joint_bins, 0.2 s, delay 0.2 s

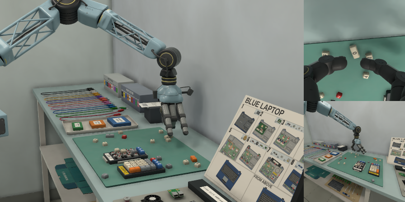R joints -12 56 -51 87 48 61 59, 770 -252 55, -1 0 -100, -34 -94 0, 24, tips 0 -26 158, 30 125 157, 0 21 160, -30 125 157. Torso joints 437. Camera -206 -1581 561, 54 81 -24, 83 -56 -1

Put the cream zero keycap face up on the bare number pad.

130 129 131 128 128 125 110 36 128 128 128 128 129 127 128 128 128 128 128 128 128
